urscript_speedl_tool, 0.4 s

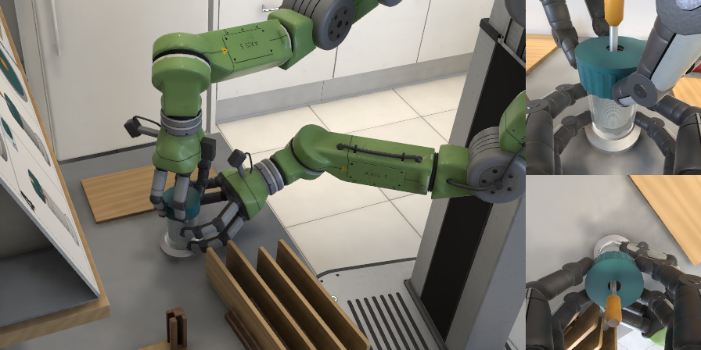R -81 767 873, -1 100 0, 30 0 95, 41, tips 19 -27 146, 18 30 146, -18 30 146, -18 -28 146. L -78 821 875, -83 30 -47, -49 0 87, 42, tips 18 29 146, 18 -29 146, -18 -30 146, -18 30 146. Camera 865, 4 63 78, 100 -6 0

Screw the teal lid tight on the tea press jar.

speedl(in_tool([0.000, 0.000, 0.002, 0.01, -0.02, 2.10]), a=5) # right
rq_move(201) # right
set_thumb([0.000, 0.000, 0.000]) # right
set_index([0.000, 0.001, 0.003]) # right
set_middle([0.000, 0.002, 0.003]) # right
set_ring([0.000, 0.000, 0.000]) # right
speedl(in_tool([0.000, 0.000, 0.000, 0.00, 0.00, 0.00]), a=5) # left
rq_move(199) # left
set_thumb([0.000, 0.000, 0.000]) # left
set_index([0.000, 0.000, 0.000]) # left
set_middle([0.000, 0.000, 0.000]) # left
set_ring([0.000, 0.000, 0.000]) # left
